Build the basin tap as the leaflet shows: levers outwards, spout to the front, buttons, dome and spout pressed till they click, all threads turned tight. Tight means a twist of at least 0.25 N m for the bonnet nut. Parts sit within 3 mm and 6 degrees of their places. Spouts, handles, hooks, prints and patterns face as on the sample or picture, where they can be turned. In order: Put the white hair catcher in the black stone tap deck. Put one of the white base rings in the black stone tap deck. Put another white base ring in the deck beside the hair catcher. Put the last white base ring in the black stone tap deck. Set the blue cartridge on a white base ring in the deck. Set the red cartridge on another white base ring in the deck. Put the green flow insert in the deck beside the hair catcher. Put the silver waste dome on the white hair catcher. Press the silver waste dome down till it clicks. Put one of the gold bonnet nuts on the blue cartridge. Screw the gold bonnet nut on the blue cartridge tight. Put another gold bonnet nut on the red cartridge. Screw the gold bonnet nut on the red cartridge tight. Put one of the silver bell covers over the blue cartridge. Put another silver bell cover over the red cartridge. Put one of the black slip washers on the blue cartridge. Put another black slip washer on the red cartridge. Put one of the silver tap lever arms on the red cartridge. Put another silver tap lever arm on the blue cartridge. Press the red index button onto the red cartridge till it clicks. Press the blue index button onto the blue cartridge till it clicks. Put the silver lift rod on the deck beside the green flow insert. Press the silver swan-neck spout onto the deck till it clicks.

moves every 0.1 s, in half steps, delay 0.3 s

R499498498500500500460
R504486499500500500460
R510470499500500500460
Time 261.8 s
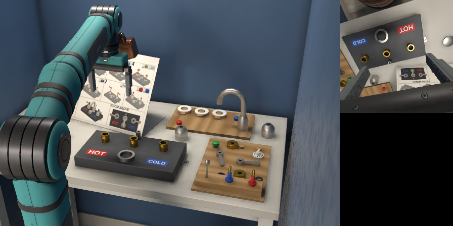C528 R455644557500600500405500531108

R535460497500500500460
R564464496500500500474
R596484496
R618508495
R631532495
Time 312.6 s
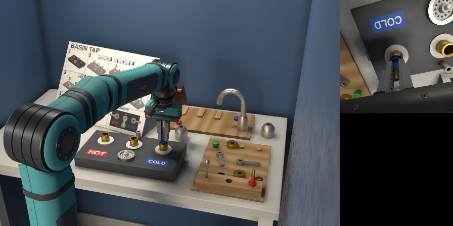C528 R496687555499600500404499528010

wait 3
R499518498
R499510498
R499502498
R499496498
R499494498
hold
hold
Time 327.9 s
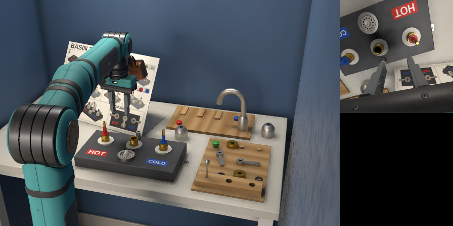C528 R465669570499600500408499539041

R640538501499532498500
R640538499499532498500
R639538499501534497500
R639536500500534497500
R638538499500532497500
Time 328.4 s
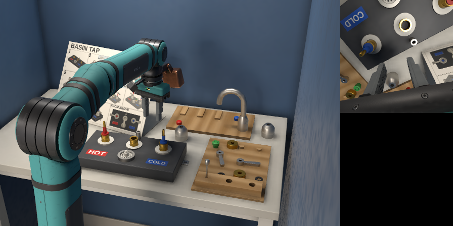C528 R492676570499600500418499557041

R637540501499530499500
R636542502499528499500
R632544501501526499500
R618546500501522499500
R599546499501518498500
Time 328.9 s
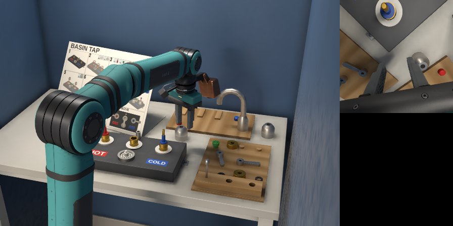C528 R519683571499600500433500574041

R573542500500512497500
R547540500498508499500
R524526500
R510514500
hold
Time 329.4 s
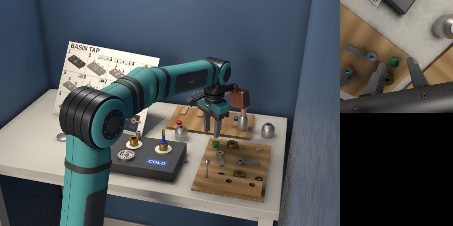C528 R540692571499600500443500582041

hold
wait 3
R496496499
R494496498
hold
hold
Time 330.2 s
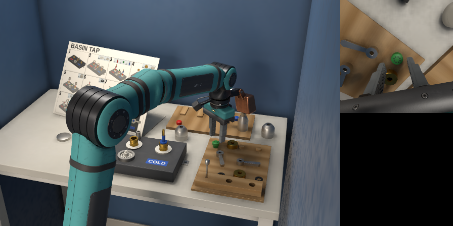C528 R542695571500600500444500583041

hold
R497512501
R494526501
R494534501
R496530499
R498518499
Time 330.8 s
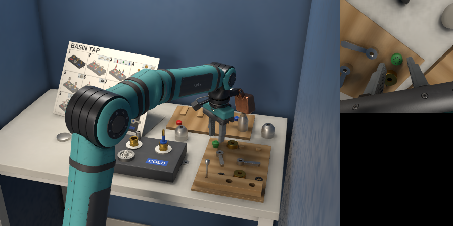C528 R542696571500600500444500583041

hold
R498502499
hold
R497498498501500498460
hold
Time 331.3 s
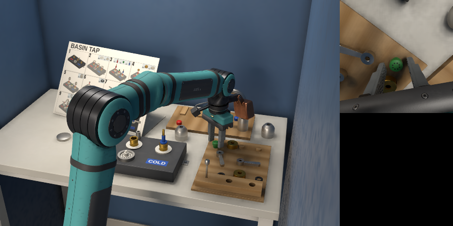C528 R541701571500600500444500583041

hold
hold
hold
hold
R493478500500498500500
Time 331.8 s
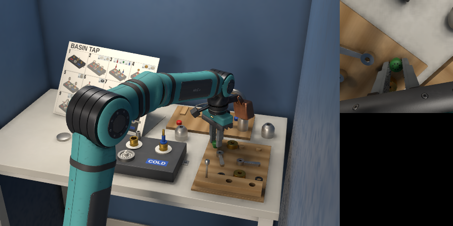C528 R541701571500600500444500583023

R483460500500494500500
R452444506500488500500
R422438512500480500500
R392442517500474500500
R377448517500468500500
R366456512500464500500
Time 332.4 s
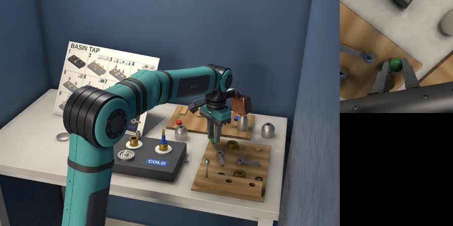C528 R536695572500600500440500580023

R363462507501460501500
R361464496501458501500
R360466487501456501500
R362468476500456503500
R363470468498458501500
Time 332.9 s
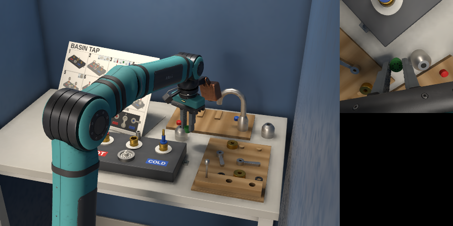C528 R511686575501600500422500563023

R368474460498462501500
R376478452500466500500
R387484450501470502500
R404494454501476502500
R426506464501484502500
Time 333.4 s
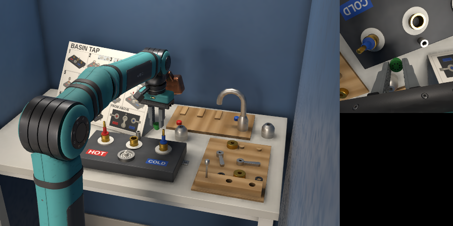C528 R483681568501600500407501537023

R448516478501490502500
R470516486
hold
R494502495
hold
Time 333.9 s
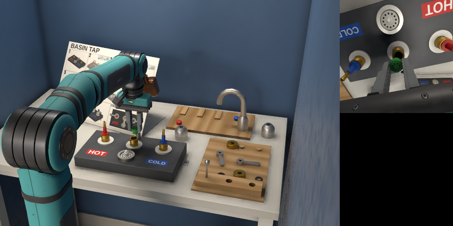C528 R471682562500600500404500528023

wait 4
R501498498
hold
hold
R502506499
R502516501
R502524501
R502526501
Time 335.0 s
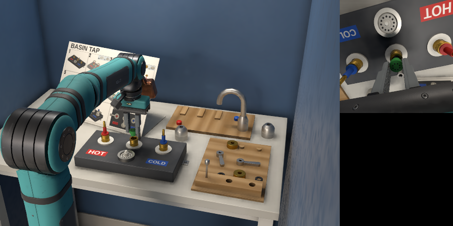C528 R470683562500600501404500528023

R500524500
R499522498
R499520498
hold
hold
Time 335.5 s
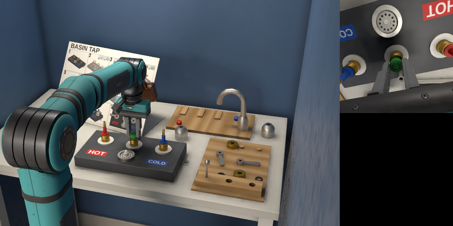C528 R471688563500600500404500528023

hold
R499500498500500500511
hold
hold
hold
R499486498
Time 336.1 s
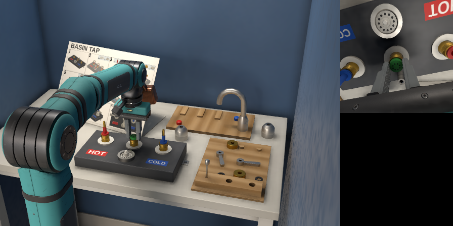C528 R471689563500600500404500528034

R499468498
R486454496
R464450490
R434460473
R406474455
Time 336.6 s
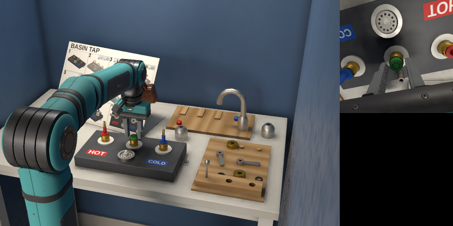C528 R470686563500600501404500528034

R385490442500500500534
R372502439
R364510448
R360516462
R358522485
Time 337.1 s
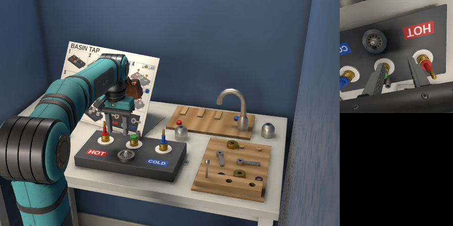C528 R453681555500600501404500528066

R359528510
R367530543
R381530572
R399530596
R415532615
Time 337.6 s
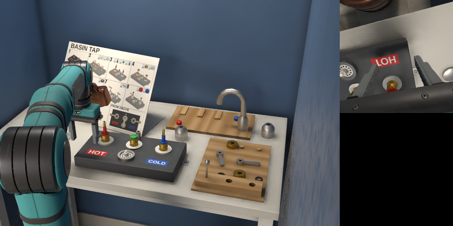C528 R426686553501600500404500528068

R432530624
R450530627
R462530619
R469530607
R472532583
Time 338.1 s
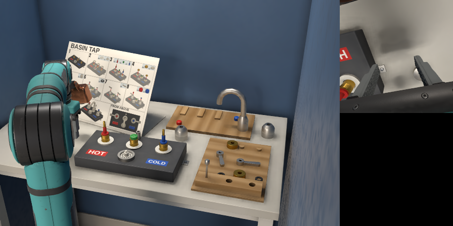C528 R410692574500600500404500528068

R477534557
R482528532
hold
hold
R500500500
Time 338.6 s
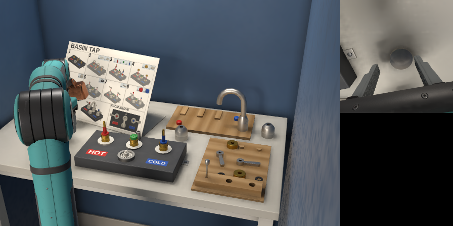C528 R404699591500600500404500528068

hold
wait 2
R498514499
R498528499
R498538499
R499534498
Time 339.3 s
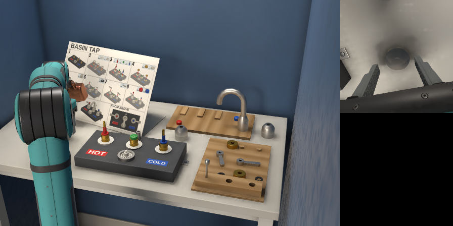C528 R403701592500600500404500528068

R499522498
hold
hold
hold
R501496498500500500460
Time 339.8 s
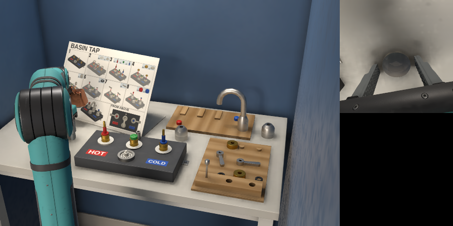C528 R403706592500600500404500528068

R501496498500500500460
R501496498500500500460
R501496498500500500490
R501496498500500500490
R501496498500500500490
